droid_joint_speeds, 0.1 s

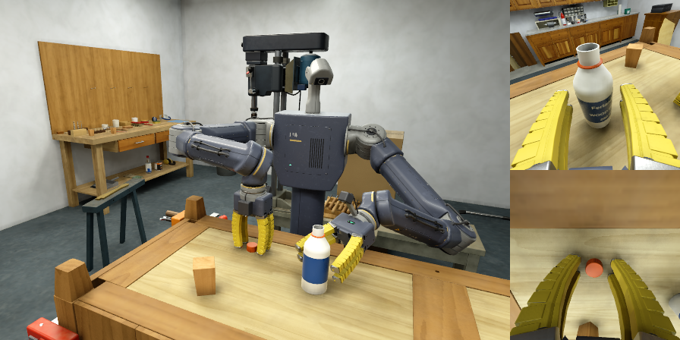R joints 94 16 -92 83 -120 109 -138, 640 -28 1068, 0 0 -100, 18 98 0, 49. L joints 49 39 -42 108 -154 55 9, 744 160 1120, 81 -50 -31, -52 -85 0, 81. Camera 1377 244 1502, -90 -33 -27, -35 94 2

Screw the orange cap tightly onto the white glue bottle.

[0.00, 0.01, 0.00, 0.01, 0.00, -0.01, 0.01, 0.92, 0.02, -0.05, -0.01, -0.03, -0.07, 0.04, 0.01, 0.63]
